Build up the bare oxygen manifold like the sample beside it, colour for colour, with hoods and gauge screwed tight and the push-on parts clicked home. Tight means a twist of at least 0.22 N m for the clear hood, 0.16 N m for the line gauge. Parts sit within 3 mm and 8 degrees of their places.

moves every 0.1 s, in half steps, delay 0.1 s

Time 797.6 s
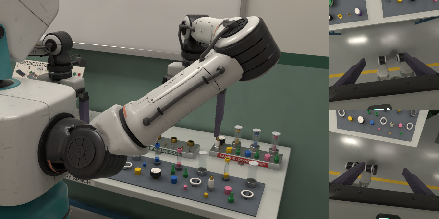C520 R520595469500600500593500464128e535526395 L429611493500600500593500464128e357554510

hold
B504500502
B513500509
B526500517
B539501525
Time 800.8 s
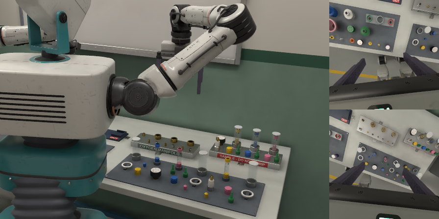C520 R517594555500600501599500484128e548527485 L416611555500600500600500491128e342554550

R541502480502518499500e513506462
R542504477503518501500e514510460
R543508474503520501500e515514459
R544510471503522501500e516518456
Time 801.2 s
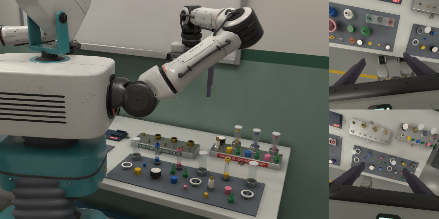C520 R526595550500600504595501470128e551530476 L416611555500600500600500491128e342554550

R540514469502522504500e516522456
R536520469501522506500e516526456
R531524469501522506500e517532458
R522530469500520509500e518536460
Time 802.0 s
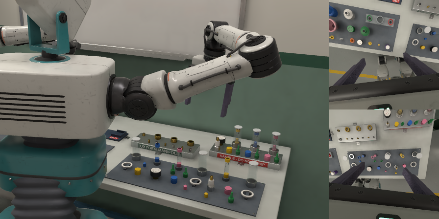C520 R537606538491599507582511443128e558543460 L417611555500600500600500491128e342554550

R478544487497508513500e517556489
R468544489497506513500e513554500
R461542493497504513500e513556503
R454538498497500513500e512556514
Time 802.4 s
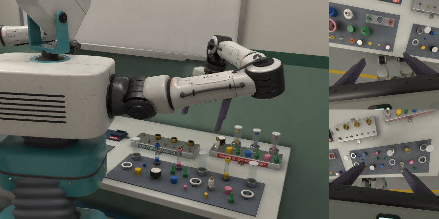C520 R532615535481598507576519437128e562556457 L417611555500600500600500491128e342554550

R449534501496498511500e511552526
R444532503497496508500e510546529
R442528504498492505500e506536535
R442522504497490504500e504532540
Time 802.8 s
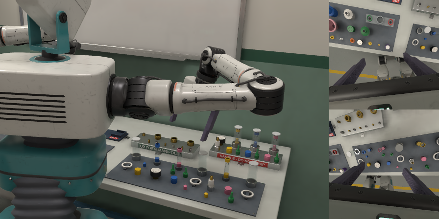C520 R521623535473596505575524438128e564567462 L417611555500600500600500491128e342553551

R445520505498490501500e503528543
R446516504499490498500e502520544 Le499498498
R451512500498488496500e500510545 Le502498499
R455510500500488496500e498504546
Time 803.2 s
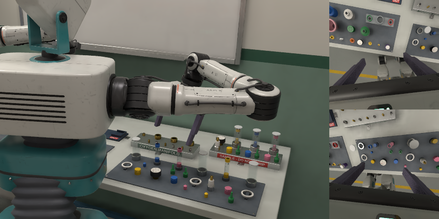C520 R508628536472596501579523443128e565573471 L417611555500600500600500491128e342553550

R462510499501488493500e496496542 Le500502500
R468508498500488491500e496492542
R475504499500490491500e495486538 Le500500500
R480506496501490488500e494484532
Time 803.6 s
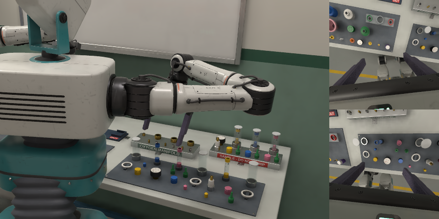C520 R500630536478598499585518451128e564573481 L417611555500600500600500491128e342553551

R485504496503492487500e493482530
R489502496501492488500e494482528
R495502498501494488500e493480526
R498502496501494488500e493478521
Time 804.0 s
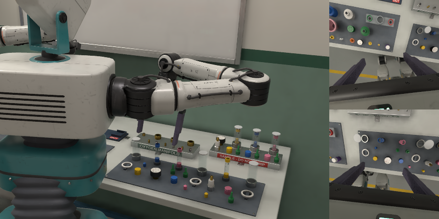C520 R496631535488599498590510458128e562568490 L416611555500600500600500491128e342553550

R500500496502496490500
R502500499503496492500e493482513
R502500499501496493500
R504500498501498493500e494482510
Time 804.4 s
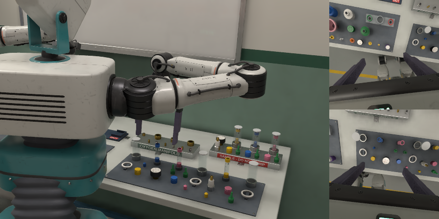C520 R496631535496600500592503461128e561564493 L417611555500600500600500491128e342553550

R504500498502500495500
R502500499501500497500
R502500499499498498500
hold
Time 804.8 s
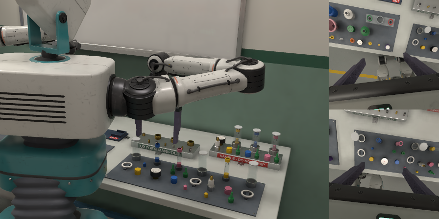C520 R497631534499600500592501461128e560562493 L417611555500600500600500491128e342553550

hold
R499522498500502500460 L483500502
R498548496500502500460 L462500503
R497568495500500500460 L440500505
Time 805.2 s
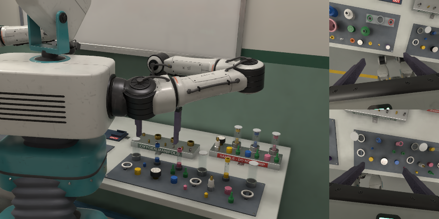C520 R497633534500600500592500462128e560563494 L415611555500600500600500491128e341554550

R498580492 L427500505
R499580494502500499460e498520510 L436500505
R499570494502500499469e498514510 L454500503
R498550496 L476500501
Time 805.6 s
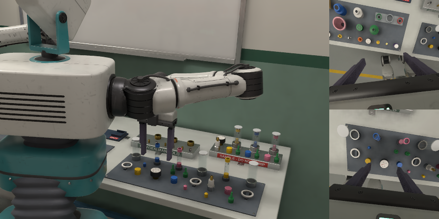C520 R496649533500600500592500461077e560568496 L401611556500600501600500491128e328556544

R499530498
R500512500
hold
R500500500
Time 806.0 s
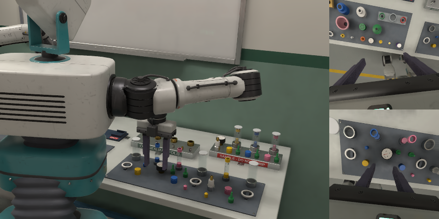C520 R496657532500600500592500462058e560570497 L398611556500600500600500491128e325557543

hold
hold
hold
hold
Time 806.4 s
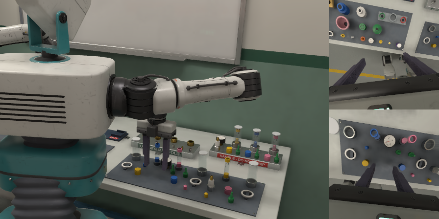C520 R496657532500600500592500462058e560570497 L398611556500600500600500491128e325557543

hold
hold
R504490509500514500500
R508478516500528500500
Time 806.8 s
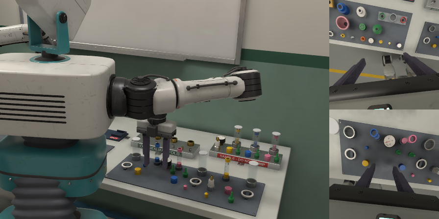C520 R496657532500600500592500460058e560570497 L398611556500600500600500491128e325557543

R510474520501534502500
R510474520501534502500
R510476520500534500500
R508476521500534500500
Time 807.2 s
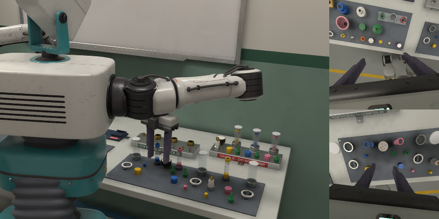C520 R499651537500600500579501438058e560569496 L398611556500600500600500491128e325557543

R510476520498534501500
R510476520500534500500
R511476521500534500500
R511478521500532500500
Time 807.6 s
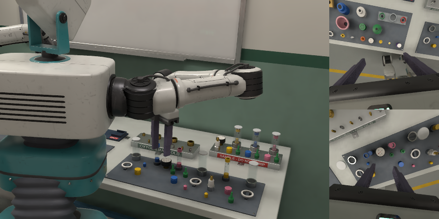C520 R501646541500600500560500420058e560567496 L398611556500600500600500491128e325557543

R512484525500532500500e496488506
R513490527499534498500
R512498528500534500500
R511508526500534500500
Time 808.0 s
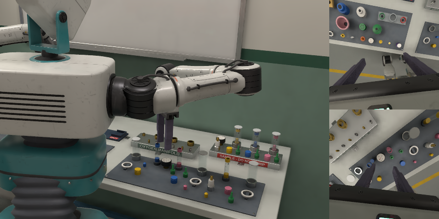C520 R503643547500600500537500407058e559565497 L398611556500600500600500491128e325556543

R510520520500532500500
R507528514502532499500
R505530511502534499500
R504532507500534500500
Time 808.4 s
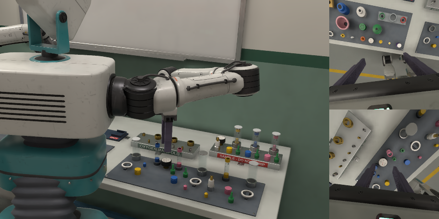C520 R505648551500600500509500400058e558567500 L398611556500600500600500491128e325557543

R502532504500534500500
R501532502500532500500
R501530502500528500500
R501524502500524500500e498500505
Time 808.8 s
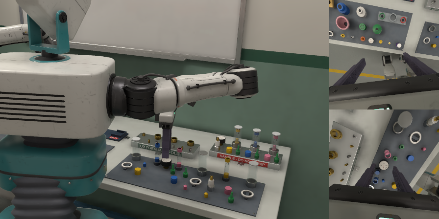C520 R506655552500600499484499401058e558569501 L398611556500600500600500491128e325557543

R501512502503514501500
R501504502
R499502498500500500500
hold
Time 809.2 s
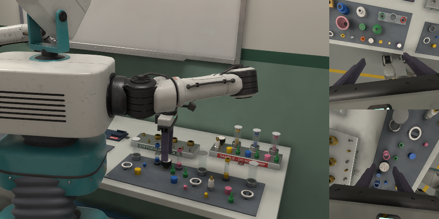C520 R506657552500600501478500402058e558569501 L398611556500600500600500491128e325556543

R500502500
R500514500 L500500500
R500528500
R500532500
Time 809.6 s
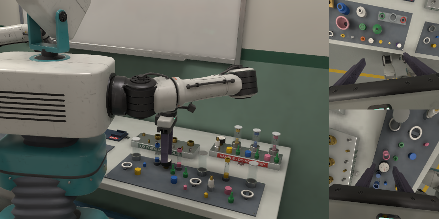C520 R506659552500600500478500402058e558569502 L398611556500600500600500491128e325556543

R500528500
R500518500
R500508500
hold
